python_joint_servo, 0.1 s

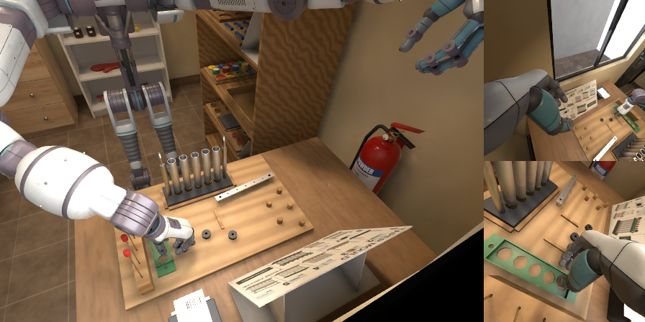R joints 81 24 -95 69 95 -58 -50, 724 -35 43, 1 -28 -96, -1 96 -28, 22, tips 21 37 153, 33 78 154, 9 79 155. L joints 101 37 -19 27 59 -106 -12, 808 542 596, -26 -47 -85, -96 20 18, 42, tips 22 -27 153, 30 -89 155, 6 -89 154. Torso joints 560. Base. Camera 1145 -17 807, -63 32 -71, 41 91 4
right.servo_j([1.406, 0.414, -1.665, 1.208, 1.652, -1.010, -0.868])
right.gripper.move(0.022)
right.move_thumb(0.021, 0.037, 0.153)
right.move_index(0.033, 0.078, 0.154)
right.move_middle(0.009, 0.079, 0.155)
left.servo_j([1.758, 0.638, -0.327, 0.475, 1.038, -1.845, -0.203])
left.gripper.move(0.042)
left.move_thumb(0.022, -0.027, 0.153)
left.move_index(0.030, -0.089, 0.155)
left.move_middle(0.006, -0.089, 0.154)
torso.move(0.560)
base.move(0.000, 0.000, 0.000)

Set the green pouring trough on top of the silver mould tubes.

right.servo_j([1.407, 0.414, -1.666, 1.208, 1.649, -1.010, -0.868])
right.gripper.move(0.011)
right.move_thumb(0.021, 0.043, 0.153)
right.move_index(0.033, 0.074, 0.154)
right.move_middle(0.009, 0.073, 0.155)
left.servo_j([1.760, 0.638, -0.327, 0.474, 1.037, -1.845, -0.203])
left.move_thumb(0.022, -0.026, 0.153)
left.move_middle(0.006, -0.090, 0.155)
